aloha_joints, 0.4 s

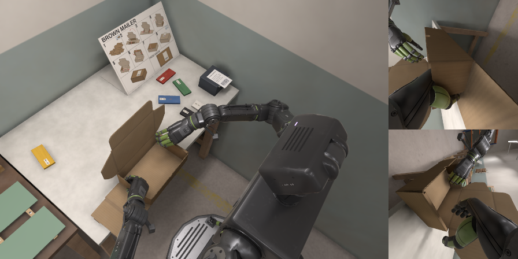R joints 31 49 -47 118 53 -46 -54, 475 -123 910, 68 1 -73, -3 100 -1, 66, tips 15 7 124, 21 87 126, 4 88 125, -13 87 122, -27 87 110. L joints 44 51 -81 112 19 -28 -17, 461 118 821, 70 6 -72, -4 100 4, 0, tips 17 -39 124, 24 -50 124, 4 -51 126, -12 -51 121, -27 -50 109. Torso joints 451. Base. Camera 123 365 1883, 24 -50 -83, -80 -59 13
[0.773, 0.898, -1.417, 1.955, 0.330, -0.491, -0.305, 0.00, 0.017, -0.039, 0.124, 0.024, -0.050, 0.124, 0.004, -0.051, 0.126, -0.012, -0.051, 0.121, -0.027, -0.050, 0.109, 0.540, 0.848, -0.814, 2.062, 0.921, -0.801, -0.934, 0.68, 0.015, 0.007, 0.124, 0.021, 0.087, 0.126, 0.004, 0.088, 0.125, -0.013, 0.087, 0.122, -0.027, 0.087, 0.110, 0.451, 0.000, 0.000, 0.000]

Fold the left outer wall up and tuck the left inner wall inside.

[0.763, 0.896, -1.425, 1.935, 0.328, -0.478, -0.307, 0.00, 0.019, -0.071, 0.108, 0.020, -0.038, 0.117, 0.005, -0.042, 0.121, -0.012, -0.048, 0.120, -0.027, -0.049, 0.108, 0.700, 0.726, -0.838, 1.981, 1.056, -1.081, -0.777, 0.69, 0.015, 0.006, 0.125, 0.021, 0.088, 0.126, 0.004, 0.088, 0.125, -0.013, 0.087, 0.122, -0.028, 0.090, 0.109, 0.451, 0.000, 0.000, 0.000]
